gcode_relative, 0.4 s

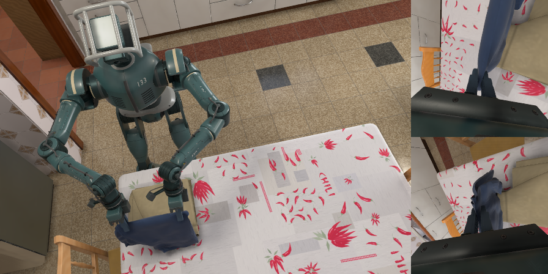R 648 -83 257, 44 6 -90, -90 -1 -44, 8. L 648 120 256, 45 -5 -89, -89 0 -45, 9. Base. Camera 1037 280 1404, -52 -1 -85, 17 98 -11

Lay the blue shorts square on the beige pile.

T1 G91 G1 X-20.7 Y0.6 Z-20.7 A-0.2 B-2.0 C0.0 S4.7
T2 G91 G1 X-20.2 Y-0.5 Z-21.7 A0.1 B-1.7 C-0.3 S5.2
